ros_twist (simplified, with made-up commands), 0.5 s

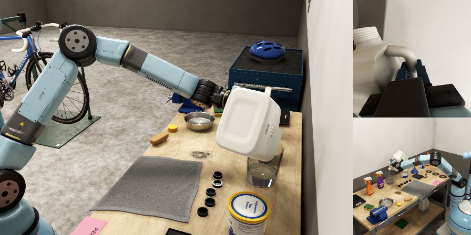R 893 400 303, 96 -28 0, 16 54 83, 24. Camera 936 -479 695, -32 84 -44, 94 35 -2

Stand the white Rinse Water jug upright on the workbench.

twist: {linear: {x: -0.024, y: -0.080, z: 0.012}, angular: {x: 0.69, y: -0.20, z: 0.01}}
gripper: {position: 0.000}
